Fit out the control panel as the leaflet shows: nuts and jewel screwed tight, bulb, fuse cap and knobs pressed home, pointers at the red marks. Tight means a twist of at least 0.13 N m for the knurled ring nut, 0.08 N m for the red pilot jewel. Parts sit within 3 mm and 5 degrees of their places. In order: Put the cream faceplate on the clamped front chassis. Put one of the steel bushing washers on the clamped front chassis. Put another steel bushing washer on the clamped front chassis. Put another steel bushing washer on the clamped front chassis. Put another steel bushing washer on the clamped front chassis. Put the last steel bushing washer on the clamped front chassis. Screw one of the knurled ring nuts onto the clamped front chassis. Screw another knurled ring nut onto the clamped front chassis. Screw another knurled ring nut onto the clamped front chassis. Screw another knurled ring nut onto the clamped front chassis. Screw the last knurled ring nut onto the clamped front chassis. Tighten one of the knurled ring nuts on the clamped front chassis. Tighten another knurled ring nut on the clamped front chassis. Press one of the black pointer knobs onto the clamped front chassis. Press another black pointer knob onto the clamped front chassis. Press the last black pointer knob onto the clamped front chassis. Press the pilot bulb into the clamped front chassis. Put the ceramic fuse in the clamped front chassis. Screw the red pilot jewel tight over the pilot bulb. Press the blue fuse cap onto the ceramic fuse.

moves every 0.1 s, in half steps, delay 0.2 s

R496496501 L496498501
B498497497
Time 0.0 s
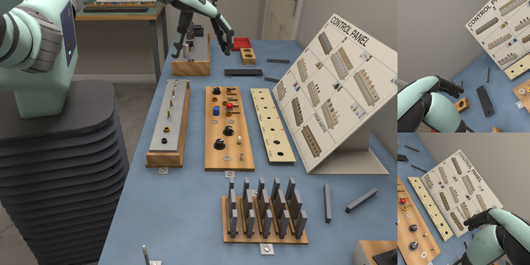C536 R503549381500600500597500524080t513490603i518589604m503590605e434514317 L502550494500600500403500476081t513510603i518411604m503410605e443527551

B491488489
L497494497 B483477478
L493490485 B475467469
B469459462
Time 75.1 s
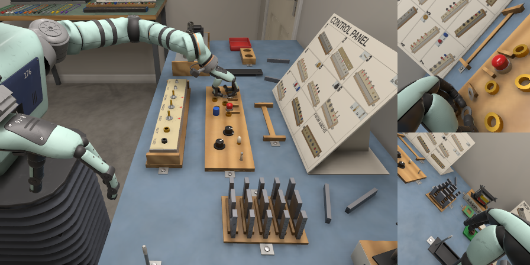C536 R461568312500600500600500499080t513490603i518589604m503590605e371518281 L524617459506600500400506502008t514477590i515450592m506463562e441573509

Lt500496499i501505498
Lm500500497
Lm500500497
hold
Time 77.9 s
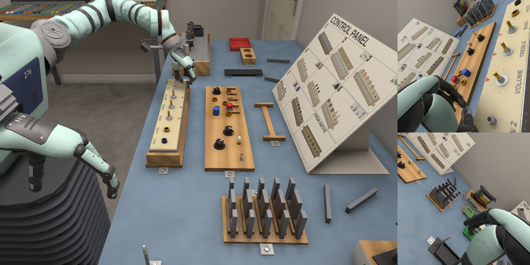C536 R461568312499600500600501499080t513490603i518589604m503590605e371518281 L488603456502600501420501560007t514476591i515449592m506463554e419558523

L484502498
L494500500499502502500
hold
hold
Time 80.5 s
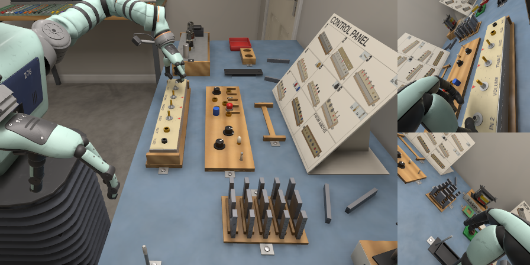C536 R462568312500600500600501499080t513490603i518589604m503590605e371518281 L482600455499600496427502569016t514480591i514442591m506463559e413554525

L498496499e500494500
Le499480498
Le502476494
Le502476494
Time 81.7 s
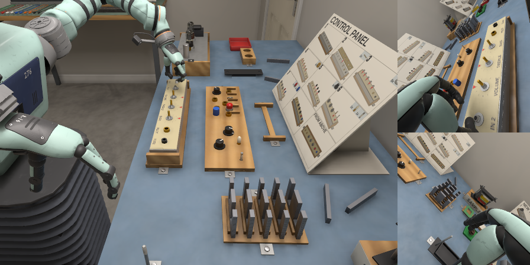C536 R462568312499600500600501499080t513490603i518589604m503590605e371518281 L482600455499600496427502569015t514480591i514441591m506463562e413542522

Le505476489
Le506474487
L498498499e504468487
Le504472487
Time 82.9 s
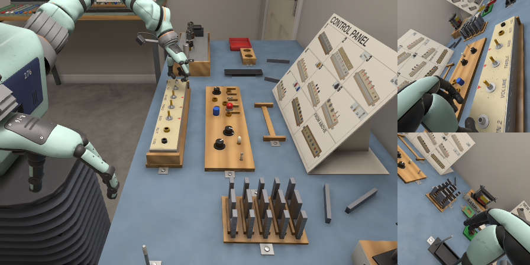C536 R461568312500600500600500499080t513490603i518589604m503590605e371518281 L486600455497599490423504564016t514481591i514441591m506463562e415532518

L606508507451452519500
L604512507451452517500e561554484
Re505500497 L598518507456454517500e554568486
L577532507465462513500e545574488
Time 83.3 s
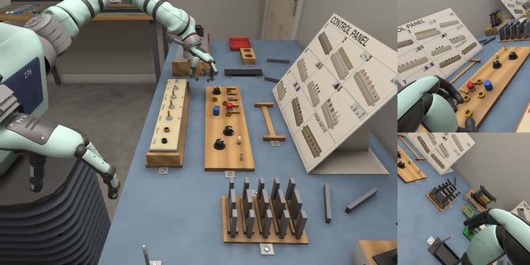C536 R462568312500600500600500499080t513490603i518589604m503590605e371518281 L507601456491590458406506534017t514481591i514440591m506463562e428539514

L555546505474472509500e534574491
L530542502484482504500e521556493
L510532501e509538498
L499514498e504522499
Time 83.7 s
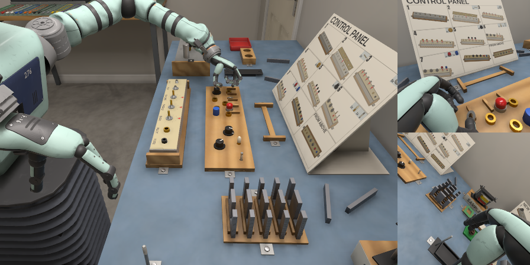C536 R462568312500600500600500499080t513490603i518589604m503590605e371518281 L525608456496574433400500506017t514481591i514440591m506463562e438554512

hold
L498496499
hold
L498498499t500497500i500503500
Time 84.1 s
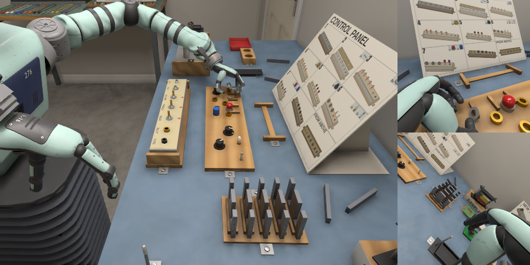C536 R462568312500600500600500499080t513490603i518589604m503590605e370518281 L527613456498573431400500503017t514481591i514440591m506463562e438559512

L498504493t501495499i501505500
L498510485
L498510485498500499500t500497500i500505500
L497506489t500498500i500505500e505516497
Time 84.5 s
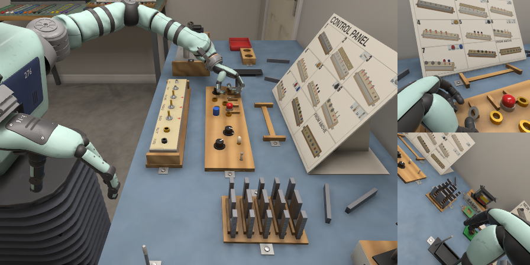C536 R462568312499600500600501499080t513490603i518589604m503590605e371518281 L527614456498573431400500503013t514479591i514443591m506463562e439559512

L497502495i500505500e502512499
Lt500498500i500505500e502506499
Lt500501500i500501500
Lt500498498i500502498m500500498
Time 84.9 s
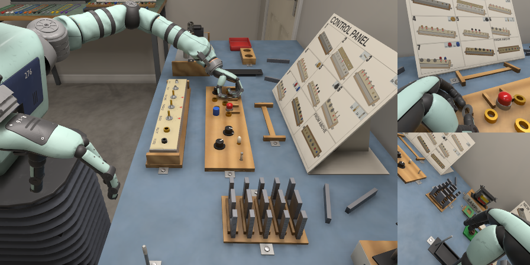C536 R462568312499600500600501499080t513490603i518589604m503590605e371518281 L527616453498572431400500503008t514476591i515448591m506463562e439561511

Lt500497498m500500497
Lt501495499i501504499
Lt500497499i500503499m500500497
L498494499t500498499
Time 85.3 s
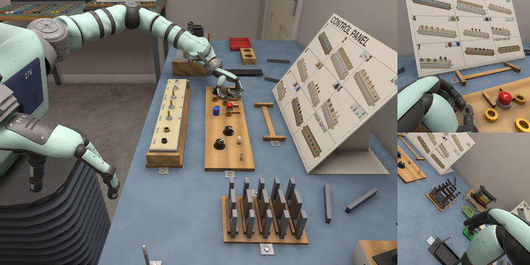C536 R462568312500600500600500499080t513490603i518589604m503590605e370518281 L527616453498572431400500503007t514476590i515449591m506463561e439562511

L496480499i500503499m500500498
L492462500504502499500t501498499e493488504
L471446506514510496500
L446440516526520491500
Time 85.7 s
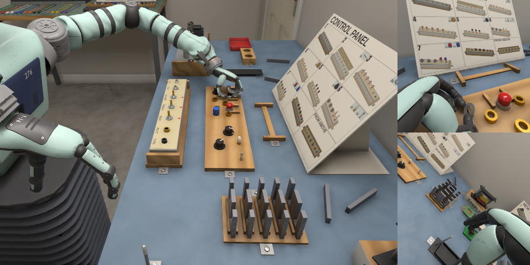C536 R462568312499600500600501499080t513490603i518589604m503590605e370518281 L526615453498572431400500503006t514475590i515449591m506463558e439561511

L417454520537532488500
L397472527546540484500t500498499i501503499
L385484530553546482500t500497499i501504499
L382492529555548482500t500497499m500500499
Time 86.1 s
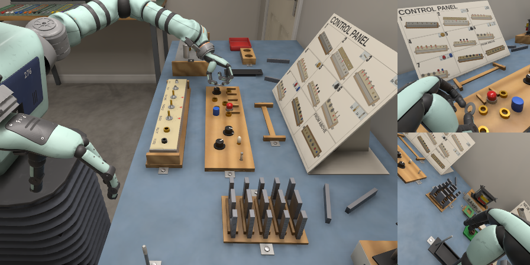C536 R462568312499600500600501499080t513490603i518589604m503590605e371518281 L515604457495584446402505518006t515475590i515449592m506463557e430552517

L391496525550542485500t500497499i500503499m500500498
L420496519538532490500t500497501i500503501m499500506
L462496508t500497501i500503501
L491498502t499497501i500503501
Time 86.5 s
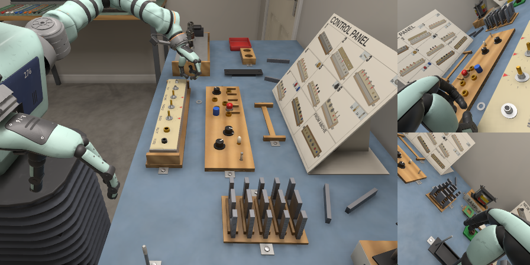C536 R462568312499600500600501499080t513490603i518589604m503590605e371518281 L491603464497599485414505550001t515472589i516453590m506463556e413545523

Lt499496501i500503500
L501498498501504498500t500503500i499493500
L507496491501516496500t500510501i498487500
L515496485501532496500t499514501i498484500
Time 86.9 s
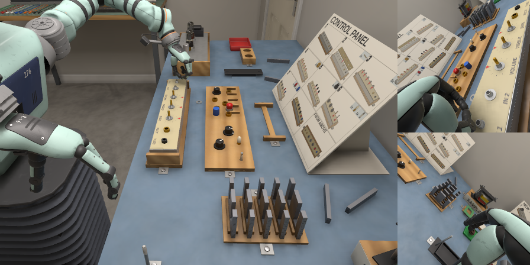C536 R462568312499600500600501499080t513490603i518589604m503590605e371518281 L486603466498600492417502556000t514468590i516456592m505463562e410544524

L529498479501552496500
L539502472502566494500
L542516468502572494500t500501499
L537532471502568494500
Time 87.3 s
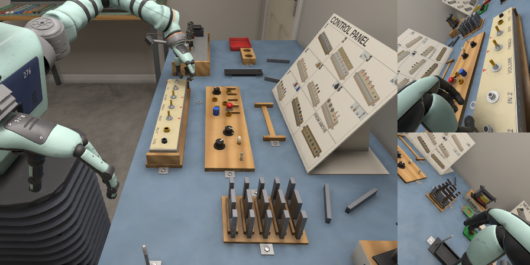C536 R461568312500600500600500499080t513490603i518589604m503590605e371518281 L490603463499600494434504575015t514480591i514441592m505463563e416546522

L527546477500554494500
L517550484500536494500
L506540493501518496500
L500528500
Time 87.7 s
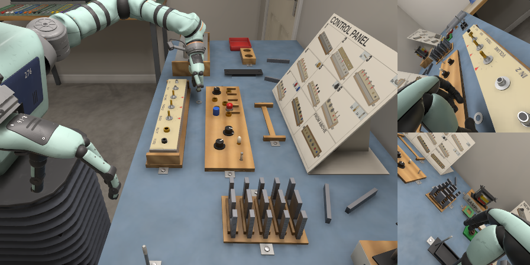C536 R462568312499600500600501499080t513490603i518589604m503590605e371518281 L499610457499600494478505597017t514481591i514440592m505463563e433555515

L498512499
hold
hold
L498508501e503496497
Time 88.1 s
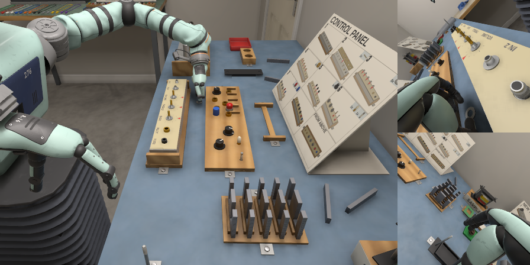C536 R462568312500600500600500499080t513490603i518589604m503590605e371518281 L500617456501600495486505599017t514481590i514440592m505463563e436559514

L498516501500498500500e505504497
L500514500e505508497
L498510499
hold
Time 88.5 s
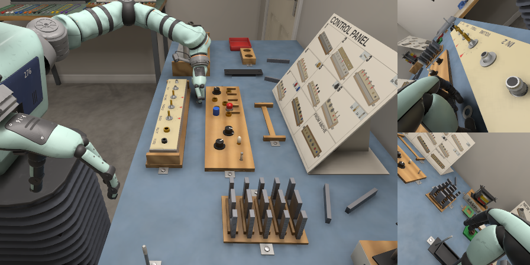C536 R462568312500600500600500499080t513490603i518589604m503590605e371518281 L500619456501600495485505599017t514481590i514440592m505463563e436559513

Lt500501501
hold
Li500501500
Lt500498501i500503500
Lt501496501i501505500
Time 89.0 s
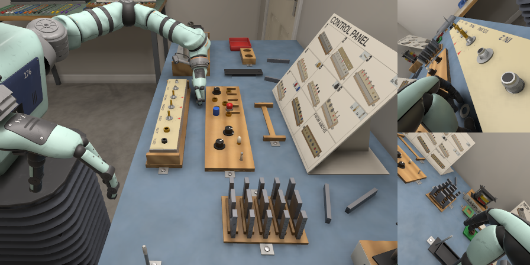C536 R462568312500600500600500499080t513490603i518589604m503590605e371518281 L500620456501600495485505599017t514481590i514440592m505463563e436560513

L500500500i501505500
Li501505500
Lt500497500i500505500
Lt500497500i500505500
Lt500497500i500505500
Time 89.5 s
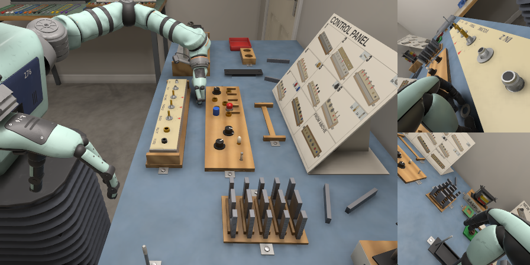C536 R461568312500600500600500499080t513490603i518589604m503590605e371518281 L500620456501600495485505599012t514479590i515445592m505463563e437560513

Lt500497500i500505500
Lt500500501i500501500
Lt500498499i500502498m500500499
Lt500497499i501504498m500500497
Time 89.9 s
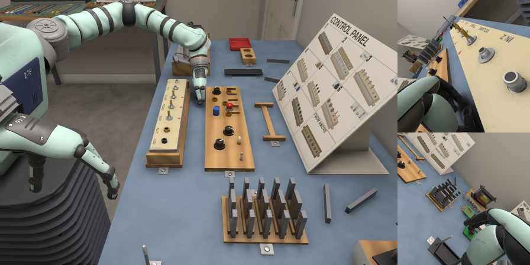C536 R462568312500600500600500499080t513490603i518589604m503590605e371518281 L501620456501600495485505599008t514477590i515449592m505463563e437560513

hold
Lt500497499i501505498m500500497
L496500499m500500497
L496498499
L498496499m501500497
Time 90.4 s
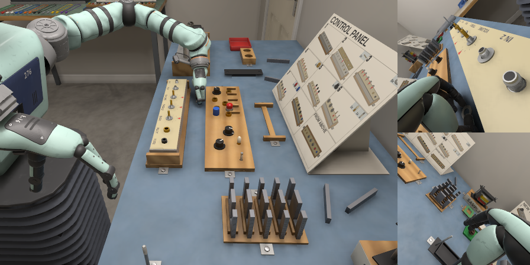C536 R462568312500600500600500499080t513490603i518589604m503590605e371518281 L501620456501600495485505599008t514476590i515448592m505463560e437560513

L498494499
L498490499
L498486499m500499498
L498476499
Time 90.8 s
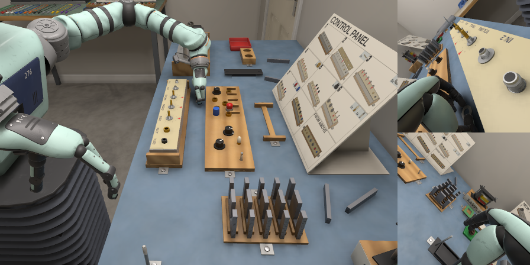C536 R462568312499600500600501499080t513490603i518589604m503590605e371518281 L500620456500600495485505599008t514476591i515448592m506463556e436559513

L496464501500498500500
L483452508502484501500
L468440518502466501500
L452442528504446501500
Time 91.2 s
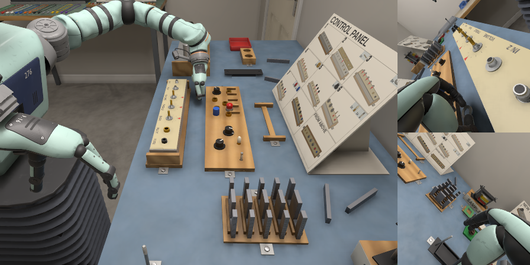C536 R462568312499600500600501499080t513490603i518589604m503590605e371518281 L500615456501600495484505599008t514476591i515448592m506462554e435557514

L440454535503434503500
L438474536503430503500t500497499i500503499
L445490532503436503500i500502500
L465498519501460502500t500497501i500502502m500501508
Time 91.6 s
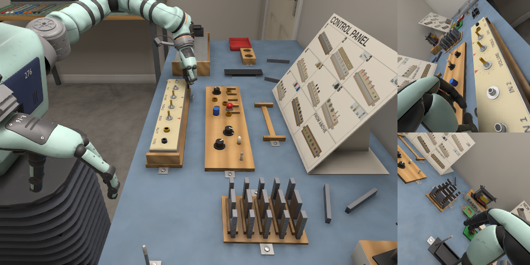C536 R461568312499600500600501499080t513490603i518589604m503590605e370518281 L491604462501600498448502586004t514474589i516453590m506462554e419547521

L488500507499486502500t500496502i500503502
Lt500496501i500503501
Lt500496501i500503500
Lt500495500
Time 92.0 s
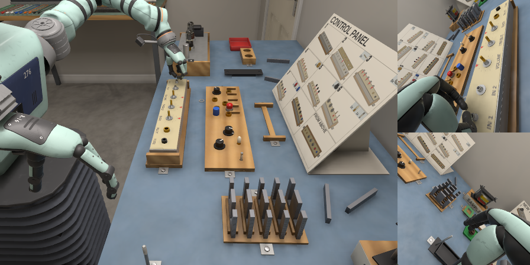C536 R461568312499600500600501499080t513490603i518589604m503590605e371518281 L483603466501600500424501565000t514471590i516455592m506464560e408544524

Lt500499500i500497500
L501496498500502500500t500506500i499491500
L505494497500506500500t500512500i498486500
L517494492499520498500t499514500i498486499
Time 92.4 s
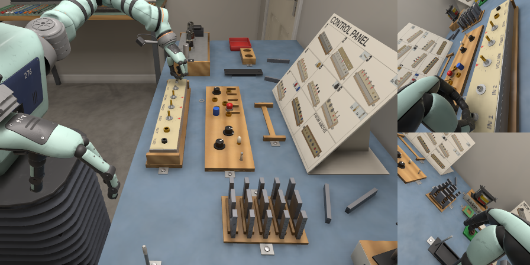C536 R462568312500600500600500499080t513490603i518589604m503590605e371518281 L483603467500600500424500565000t514467591i516456592m506463562e408544524

L529494485497534497500
L541500480496546499500t500505500
L550506477498556499500i500499500
L552520477497558497500
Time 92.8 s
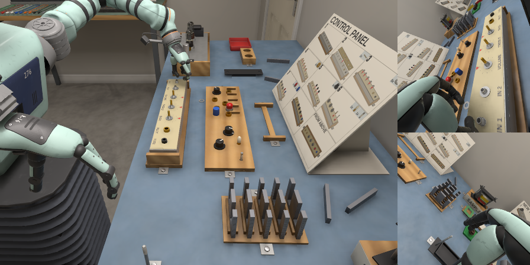C536 R462568312500600500600500499080t513490603i518589604m503590605e371518281 L487603465501600498435502576015t514480591i514441591m506463562e413545523

L548532478497554497500
L536540483497542497500t500500499
L522544488499526498500
L510538495501514498500
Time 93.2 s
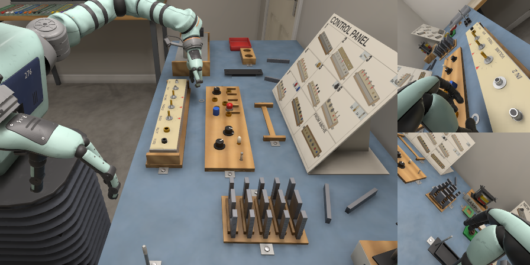C536 R462568312500600500600500499080t513490603i518589604m503590605e371518281 L499607460500600496472504596017t514482591i514440591m506463562e430553517

L501526498
L498514499501500498500
hold
hold
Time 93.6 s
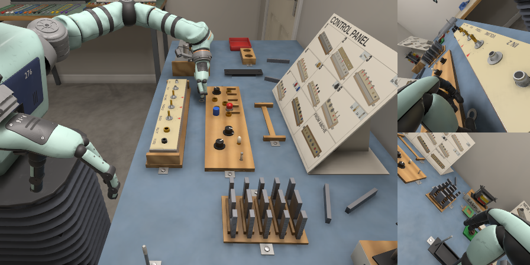C536 R462568312500600500600500499080t513490603i518589604m503590605e370518281 L502616458500600494486505599017t514481590i514440591m506463562e436559513

L498506501
L498516499e503500497
L498516499e505502495
L498510499
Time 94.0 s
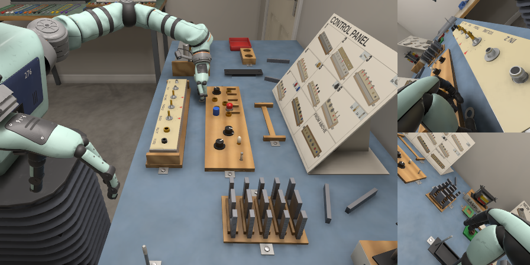C536 R462568312500600500600500499080t513490603i518589604m503590605e371518281 L502618458501600495486505599017t514481590i514440591m506463562e436560514

hold
Lt500500501
Lt500500501
hold
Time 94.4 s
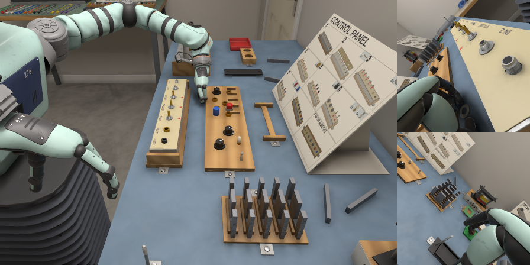C536 R461568312500600500600500499080t513490603i518589604m503590605e371518281 L502620458501600495485505599017t514481590i514440591m506463562e437560513

Lt500498501i500502500
Lt500496501i500505501
hold
Lt501496500i501505500
Li501506499
Lt501497500
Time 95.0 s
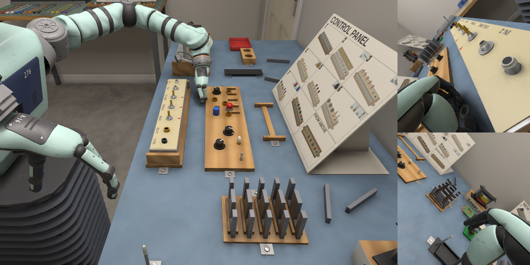C536 R461568312500600500600500499080t513490603i518589604m503590605e371518281 L502620458501600495485505599014t514480590i514444592m506463562e437560513

Lt500497500i500505500
Lt500496501i500505501
Lt500500501i500501500
Lt500498499i500502498m500500499
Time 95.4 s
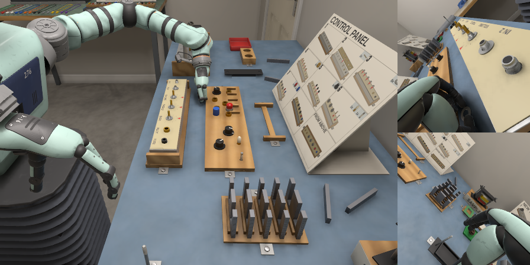C536 R462568312499600500600501499080t513490603i518589604m503590605e371518281 L502620458501600495485505599009t514477590i515449591m506463562e437560513

Lt501497498i501503497m500500497
hold
Lt500496499i501505498m500500497
Lm500500497
